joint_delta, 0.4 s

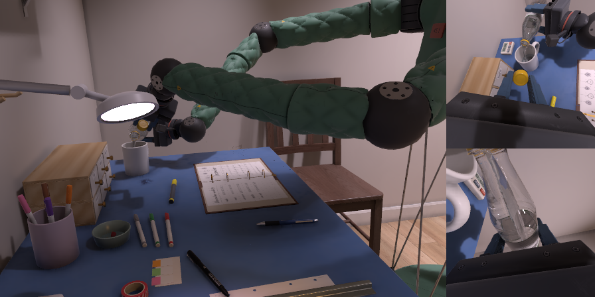R joints 86 32 -122 77 -7 -73 39, 1063 -326 112, 91 -42 -2, 0 -5 100, 58. L joints 67 20 -64 72 76 -51 123, 1021 -72 185, 39 -64 -66, -88 -4 -47, 30. Torso joints 653. Camera 950 974 409, -14 -95 -29, -99 16 -4

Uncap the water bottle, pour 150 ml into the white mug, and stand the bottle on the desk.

R502501498502499498495490 L500500500500500500500470
